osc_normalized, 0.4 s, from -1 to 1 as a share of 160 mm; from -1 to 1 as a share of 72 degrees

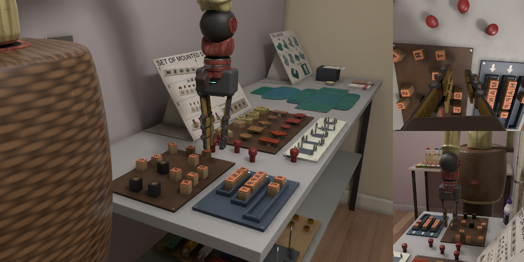R 594 -38 71, 0 -1 -100, 16 -99 1, 25. Camera -181 -488 395, 79 52 -32, 55 -83 1

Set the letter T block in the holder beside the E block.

[0.081, 0.230, -0.044, -0.001, -0.003, 0.021, 0.63]
